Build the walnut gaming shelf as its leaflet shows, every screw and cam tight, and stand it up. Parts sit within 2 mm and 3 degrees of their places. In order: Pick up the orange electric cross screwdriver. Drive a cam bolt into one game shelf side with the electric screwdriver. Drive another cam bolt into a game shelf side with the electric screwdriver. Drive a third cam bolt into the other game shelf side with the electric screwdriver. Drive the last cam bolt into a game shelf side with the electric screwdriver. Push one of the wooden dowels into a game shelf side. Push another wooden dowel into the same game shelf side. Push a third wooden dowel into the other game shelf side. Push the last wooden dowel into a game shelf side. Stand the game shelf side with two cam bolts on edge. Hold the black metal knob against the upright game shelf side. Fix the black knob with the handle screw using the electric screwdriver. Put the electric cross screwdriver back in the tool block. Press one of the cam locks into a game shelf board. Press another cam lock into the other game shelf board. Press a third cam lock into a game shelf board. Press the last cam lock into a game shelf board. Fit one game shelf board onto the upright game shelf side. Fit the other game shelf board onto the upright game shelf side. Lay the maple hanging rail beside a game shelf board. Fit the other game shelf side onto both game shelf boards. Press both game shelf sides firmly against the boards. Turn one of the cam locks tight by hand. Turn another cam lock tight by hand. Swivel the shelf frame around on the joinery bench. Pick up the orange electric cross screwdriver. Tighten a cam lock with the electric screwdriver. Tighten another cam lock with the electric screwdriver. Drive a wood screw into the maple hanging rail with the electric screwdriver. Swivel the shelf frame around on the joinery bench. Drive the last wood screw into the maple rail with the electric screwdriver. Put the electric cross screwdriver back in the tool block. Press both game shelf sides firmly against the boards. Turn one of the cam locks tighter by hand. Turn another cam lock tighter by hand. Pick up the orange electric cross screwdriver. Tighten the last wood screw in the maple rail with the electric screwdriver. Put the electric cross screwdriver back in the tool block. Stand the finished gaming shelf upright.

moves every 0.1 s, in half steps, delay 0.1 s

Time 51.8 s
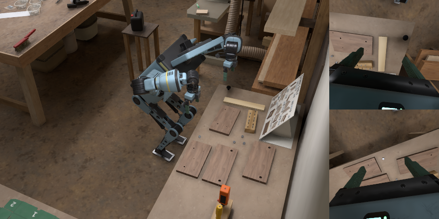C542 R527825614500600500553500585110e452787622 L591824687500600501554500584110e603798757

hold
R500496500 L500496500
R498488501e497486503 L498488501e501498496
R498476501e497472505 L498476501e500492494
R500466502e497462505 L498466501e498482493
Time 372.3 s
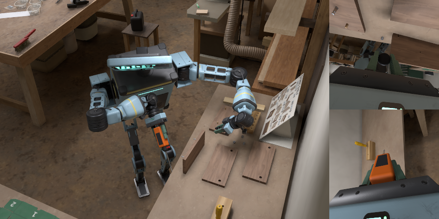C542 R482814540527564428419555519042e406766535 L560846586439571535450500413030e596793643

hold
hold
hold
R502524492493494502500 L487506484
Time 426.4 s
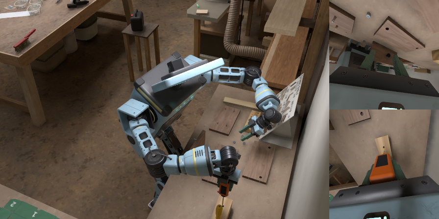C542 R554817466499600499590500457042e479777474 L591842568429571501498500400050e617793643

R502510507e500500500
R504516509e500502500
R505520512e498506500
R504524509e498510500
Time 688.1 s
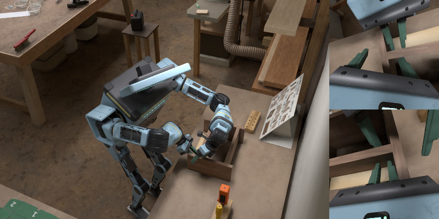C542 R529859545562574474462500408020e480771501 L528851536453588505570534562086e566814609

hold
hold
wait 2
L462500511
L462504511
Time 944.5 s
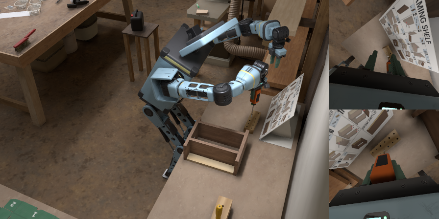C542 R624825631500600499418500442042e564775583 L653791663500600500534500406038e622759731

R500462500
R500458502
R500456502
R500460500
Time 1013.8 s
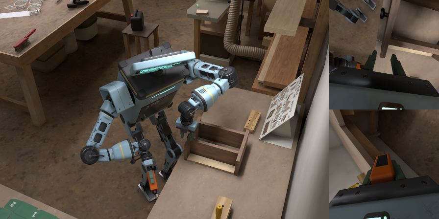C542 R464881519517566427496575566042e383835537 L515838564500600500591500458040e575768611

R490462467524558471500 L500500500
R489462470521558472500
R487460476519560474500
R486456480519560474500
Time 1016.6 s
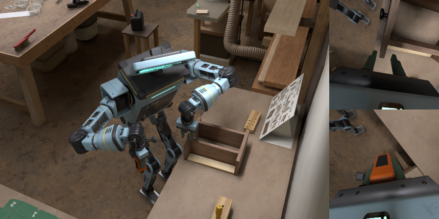C542 R456821507500600499558500418042e384790521 L516838564500600500591500459040e575768611

B517496548
B521495559
B524494567
B526494570
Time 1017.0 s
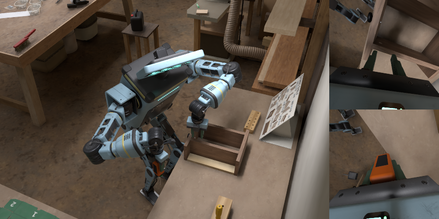C542 R486821500500600499572500430042e413790500 L535838567500600500597500477040e584768625

B526494571
B525494569
B522495563
B519496554
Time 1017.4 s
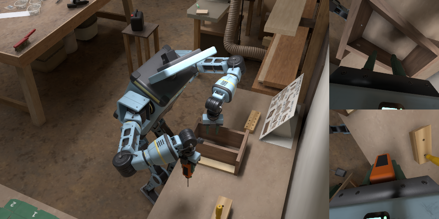C542 R518822497499600499583500445042e442790486 L553838573500600500600500495040e590768637

B515497543
B511497530
B505498515
L498498500500500500500
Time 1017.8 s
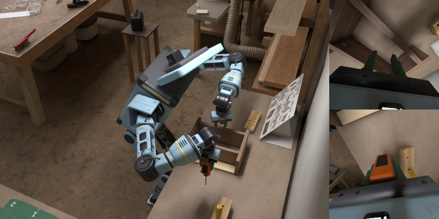C542 R538822500499600499589500455042e467790478 L564838578500600500600500507040e593768648

L496498501
hold
hold
hold
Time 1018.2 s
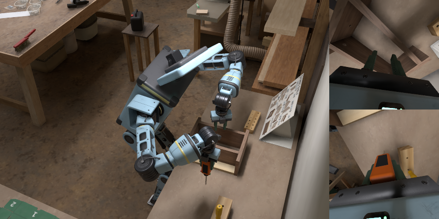C542 R537821500500600499589500455042e468790478 L563838579500600500600500507040e593768649

hold
hold
R512494478
R527492451
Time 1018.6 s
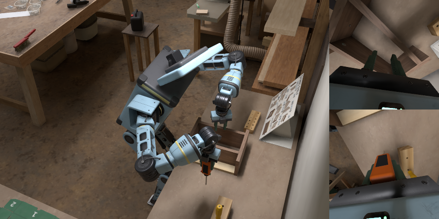C542 R538821499500600499589500455042e468790478 L563838578500600500600500507040e593768649

R542488422
R551486401e534486504
R554484398500498500500e542476506
R553484404e551478509
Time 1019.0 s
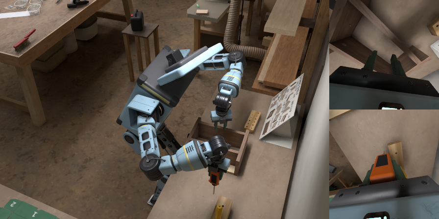C542 R549819478499600500590500456042e476787479 L563838578500600500600500507040e593768649

R539488427e543488509
R523490456e525488506
R511494480e514494503
R503496495500500500500
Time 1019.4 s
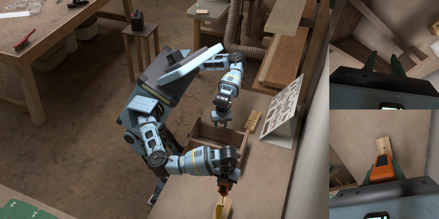C542 R554817467500600499590500456042e482785480 L563838578500600500600500507040e593768649

R500496500
hold
hold
hold
R501504502
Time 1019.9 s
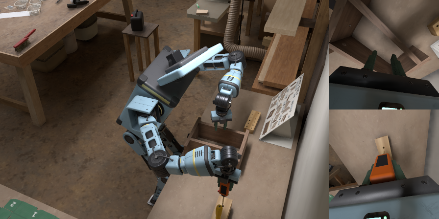C542 R554817466499600499590500456042e483785480 L563838578500600500600500507040e593768649

R503510505
R504516509
R503520511
R502522509
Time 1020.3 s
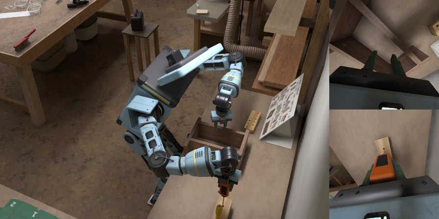C542 R555820468499600499590500456042e483786480 L563838578500600500600500507040e593768649

R501520504
R501514502
R501512502
R500508500
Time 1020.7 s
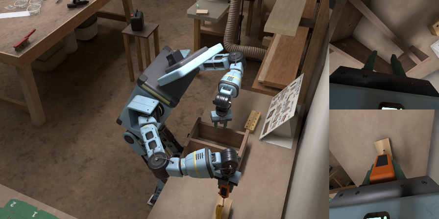C542 R556825469499600499590500456042e482789480 L563838578500600500600500507040e593768649

R498504500
hold
hold
hold
R500506500
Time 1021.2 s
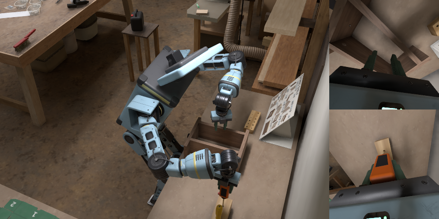C542 R555826469499600499590500456042e482789480 L563838578500600500600500507040e593768649

R500518500
R500530500
R502538500
R502540500
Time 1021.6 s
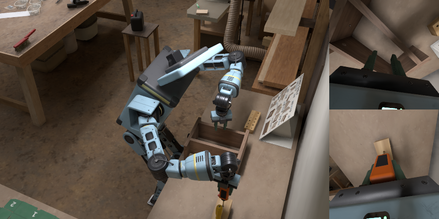C542 R555832469499600499590500456042e481792480 L563838578500600500600500507040e593768649

R500536500
R500526500
R500516500
R500508500
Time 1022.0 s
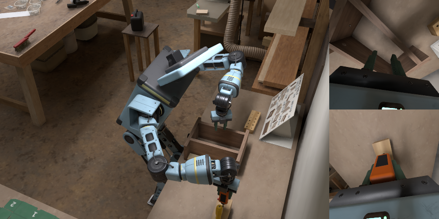C542 R555838469499600499590500456042e480794480 L563838578500600500600500507040e593768649

R500504500
hold
hold
hold
R500500500498500500530
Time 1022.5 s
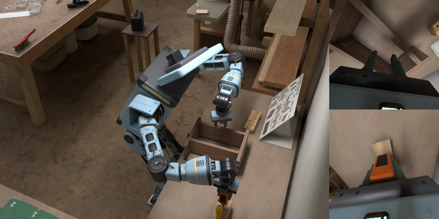C542 R555840469499600499590500456042e480795480 L563838578500600500600500507040e593768649

hold
R500500500
hold
hold
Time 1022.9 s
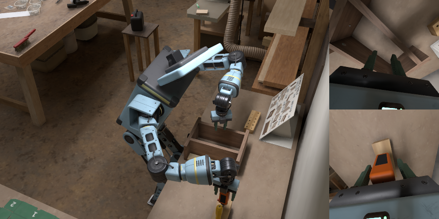C542 R555840469500600499590500456072e480795480 L563838578500600500600500507040e593768649

hold
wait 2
R500482500e500486500
R500460500
R500436500
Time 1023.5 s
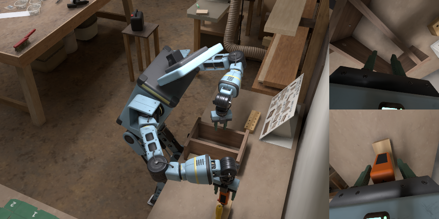C542 R555837469500600499590500456072e480794480 L563838578500600500600500507040e593768649

R500422502
R499418504500496500500
R498428508500486498500
R499454520500464498500
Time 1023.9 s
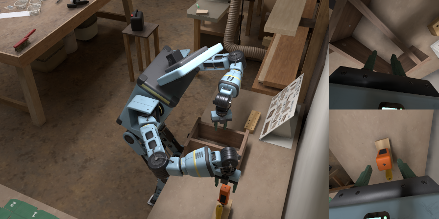C542 R555819470500600499592499460072e482787480 L563838579500600500600500507040e593768649

R500482535500442498500
R498494541499430496500e488498497
R498496541499428496500e486494497
R498496541499430496500
